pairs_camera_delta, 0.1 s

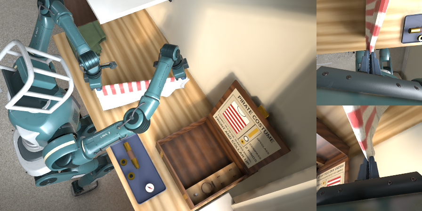R 115 -136 1218, 32 36 88, -18 -89 43, 4. L -269 -82 1186, -4 43 90, 17 89 -42, 3. Base. Camera 1284, 5 -44 -90

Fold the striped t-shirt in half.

R: position x=-5 y=+11 z=-26 rotation rx=-0.5 ry=+1.8 rz=+4.7 grip=-4 | L: position x=-9 y=-17 z=-9 rotation rx=-0.5 ry=+1.8 rz=+4.7 grip=-3
